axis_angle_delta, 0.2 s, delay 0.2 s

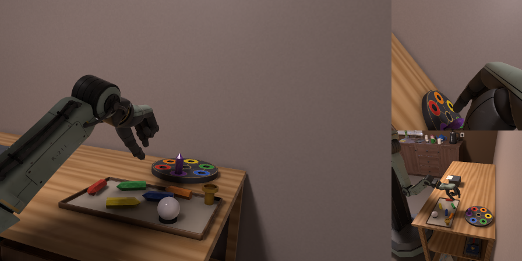R 650 57 917, 52 1 -85, 76 45 47, 16, tips 19 31 148, 20 81 150, 8 52 89, -13 48 80. Base. Camera 104 -469 1098, 82 54 -16, 56 -83 7

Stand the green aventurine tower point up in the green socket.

position: -1.7 0.7 -0.7; rotation: -0.88 0.16 0.44 17.3; thumb: 0.0 0.0 0.0; index: 0.0 -0.1 0.0; middle: 0.0 0.0 0.0; ring: 0.0 0.0 0.0
base: 0.0 0.0 0.0
